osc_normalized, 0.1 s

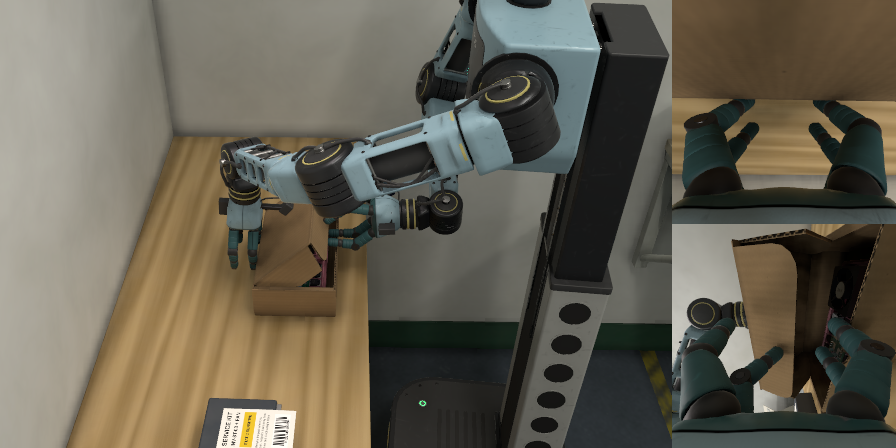R 359 -8 131, 99 9 -8, -8 -1 -100, 96, tips 18 -59 132, 19 53 130, -19 46 131, -19 -8 131. L 525 31 64, 6 1 -100, -10 99 0, 59, tips 19 38 131, 19 -38 131, -19 -37 131, -19 38 131. Base. Camera 207 1138 1045, 10 -77 -63, -99 -12 0

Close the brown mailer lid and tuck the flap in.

[0.008, -0.001, 0.006, -0.012, 0.150, 0.001, -0.53, 0.000, 0.000, 0.000, 0.000, -0.011, 0.003, 0.000, 0.000, 0.000, 0.000, 0.008, -0.012, 0.000, 0.000, 0.000, 0.000, 0.000, 0.000, -0.05, 0.000, 0.000, 0.000, 0.000, 0.000, 0.000, 0.000, 0.000, 0.000, 0.000, 0.000, 0.000, 0.000, 0.000, 0.000]
